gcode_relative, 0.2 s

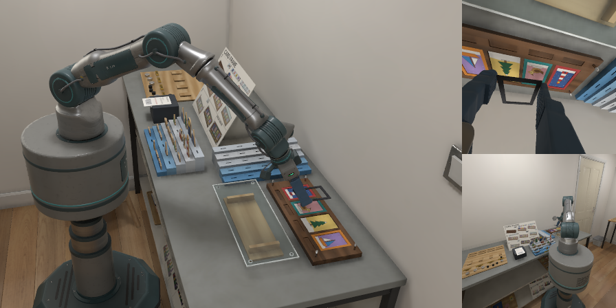R 714 -341 106, 47 18 -87, -12 98 14, 71. Base. Camera 309 -1542 974, 13 84 -52, 99 -14 3

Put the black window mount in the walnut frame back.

G91 G1 X8.4 Y-24.5 Z-20.2 A0.0 B0.0 C0.0 S68.7
